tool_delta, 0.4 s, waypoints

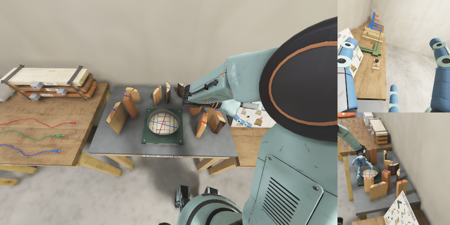R 336 359 257, 98 7 -17, -18 16 -97, 142, tips 0 -82 147, 71 41 147, -71 41 147. Base. Camera 1527, 0 83 56, 100 0 0

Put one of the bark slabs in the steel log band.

R500500498500500500500 B517548562
